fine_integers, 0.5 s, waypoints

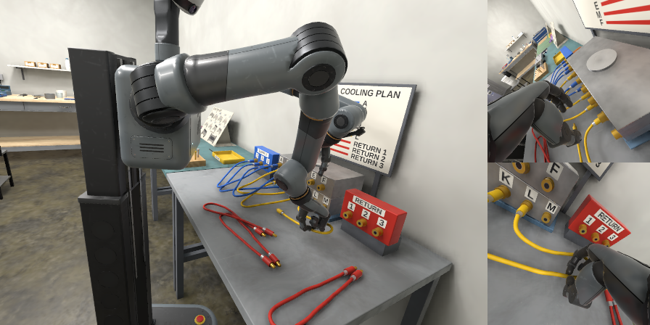R 506 -57 854, 0 0 -100, 99 12 0, 0, tips 18 42 106, 25 59 109, 6 45 63, -14 43 56. L 540 90 1018, 0 -1 -100, 45 -89 1, 48, tips 17 -14 124, 26 -79 124, 6 -79 125, -13 -40 66. Base. Camera 226 -708 1279, 7 95 -30, 100 -5 8
50598,-5671,85447,-20831,-23506,44,0,1813,4215,10642,2508,5937,10867,560,4512,6313,-1357,4288,5615,54044,8952,101830,30490,7311,10,4804,1657,-1438,12380,2649,-7917,12448,560,-7867,12469,-1308,-3991,6647,0,0,0

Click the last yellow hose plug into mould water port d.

50603,-5688,85453,-20843,-23489,41,0,2118,5867,9572,2414,4194,9731,560,4489,6375,-1341,4247,5638,50627,9017,96787,27110,15432,159,4812,1651,-1443,12384,2646,-7965,12494,560,-7860,12474,-1338,-4018,6615,-1,0,0
